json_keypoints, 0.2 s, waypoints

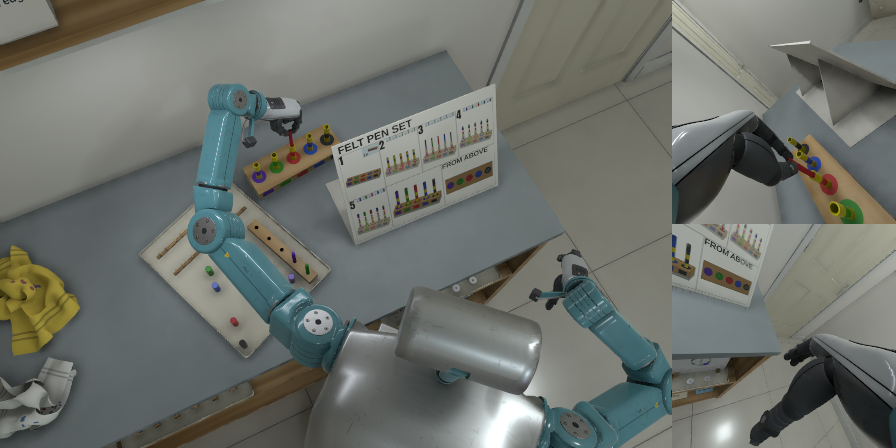R 463 -193 137, 0 1 -100, 100 0 0, 96, tips 15 -12 123, 21 106 124, 4 106 125. L 560 512 181, 5 -5 -100, -77 64 -8, 0, tips 15 -36 124, 16 -55 126, 7 -45 63. Base. Camera -74 121 1384, 35 15 -93, 40 -92 0
{"right": {"points": [463.3, -193.5, 257.0, 405.3, -193.0, 137.0, 521.3, -192.9, 137.1], "thumb": [15.0, -12.0, 123.1], "index": [21.2, 105.6, 124.3], "middle": [4.0, 106.3, 125.3]}, "left": {"points": [553.1, 518.8, 300.5, 551.9, 518.7, 180.1, 567.2, 505.9, 181.6], "thumb": [14.9, -36.3, 123.9], "index": [16.1, -55.1, 125.7], "middle": [6.7, -44.8, 62.6]}, "base": [0.0, 0.0, 0.000]}

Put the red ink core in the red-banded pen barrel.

{"right": {"points": [463.7, -192.6, 256.9, 405.7, -192.6, 136.9, 521.7, -192.5, 136.8]}, "left": {"points": [553.4, 518.0, 255.7, 551.4, 519.6, 135.3, 567.0, 506.5, 136.6], "thumb": [15.8, -43.3, 121.7], "index": [17.2, -47.2, 123.1], "middle": [6.7, -44.8, 62.4]}, "base": [0.1, -0.1, -0.001]}
